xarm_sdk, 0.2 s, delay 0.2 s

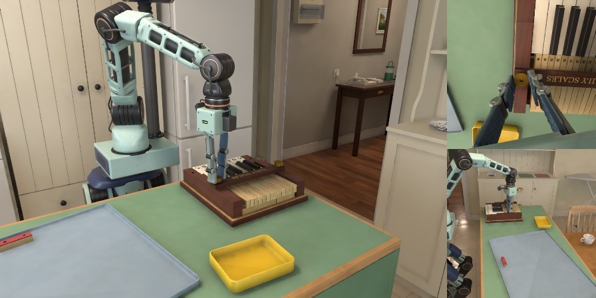R 524 74 108, -1 -1 -100, -31 95 -1, 27. Base. Camera 1254 -379 472, -79 52 -32, 55 84 0
arm.set_servo_cartesian([523.5, 73.9, 108.2, -179.7, -0.8, -161.9])
arm.set_gripper_position(164)
base.move(0.0, 0.0, 0.0)

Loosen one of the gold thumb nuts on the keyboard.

arm.set_servo_cartesian([524.4, 73.4, 108.7, -179.9, -0.5, -159.6])
arm.set_gripper_position(104)
base.move(-0.1, 0.1, 0.0)
